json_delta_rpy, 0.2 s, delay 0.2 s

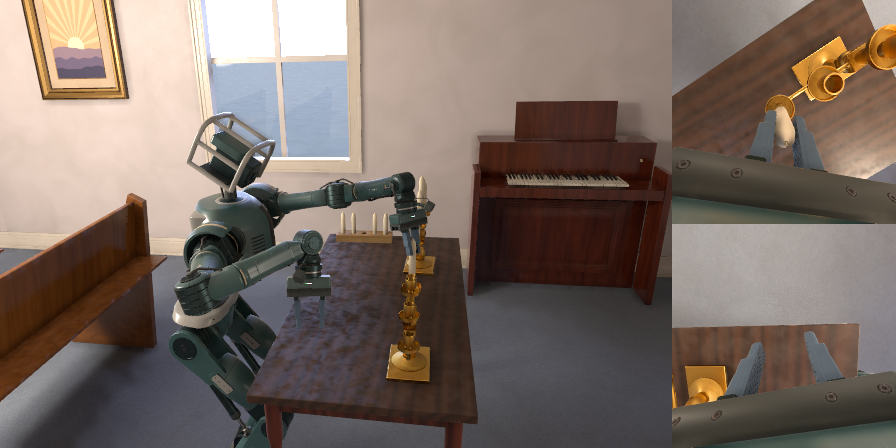R 367 -390 232, 5 -30 -95, -98 -19 1, 47. L 613 -37 296, 18 -19 -97, -71 -71 0, 20. Base. Camera 661 -1538 930, -18 92 -34, 98 18 -3

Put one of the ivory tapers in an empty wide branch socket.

{"left": {"position": {"x": 0.0, "y": -0.2, "z": -5.0}, "grip": 0.00}}
